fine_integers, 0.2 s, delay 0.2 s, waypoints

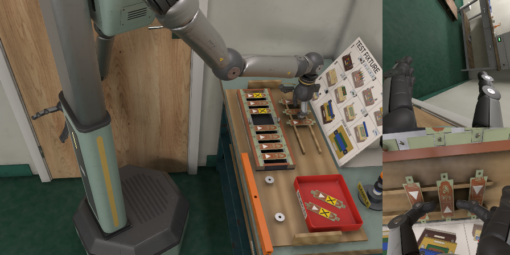R 620 -310 812, 1 3 -100, 46 89 3, 36, tips 0 -28 129, 23 102 129, 0 26 131, -23 96 135. L -218 254 655, -87 -17 -47, -50 39 77, 126, tips 0 76 145, 23 -74 147, 0 -74 147, -23 -74 147. Base. Camera -353 -1021 1845, 39 58 -71, 85 -53 3
62036,-31047,81233,7488,30488,412,3576,0,-2765,12933,2303,10249,12893,0,2581,13104,-2303,9636,13455,-21781,25402,65509,12411,-16976,-5367,12610,0,7572,14487,2303,-7408,14653,0,-7408,14653,-2303,-7408,14653,0,0,0

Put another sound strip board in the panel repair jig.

62073,-30937,80352,7473,30453,296,3637,0,-2801,12939,2303,10172,13006,0,2516,13094,-2303,10034,13089,-21824,25355,65483,12414,-16978,-5363,12610,0,7572,14487,2303,-7409,14653,0,-7409,14653,-2303,-7409,14653,-12,5,4
